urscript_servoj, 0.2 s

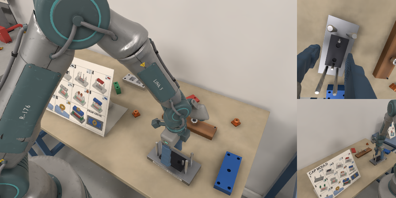R joints 16 34 119 7 21 56, 503 -127 69, 10 2 -99, 98 19 10, 65. Torso joints 246. Base. Camera 154 -426 758, 45 57 -69, 75 -66 -6
servoj([0.2856, 0.5983, 2.0816, 0.1302, 0.3717, 0.9711])
rq_move(72)
set_torso([0.246])
set_base([0.000, 0.000, 0.0000])

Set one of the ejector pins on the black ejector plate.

servoj([0.2568, 0.5277, 2.0489, 0.0931, 0.4786, 1.0386])
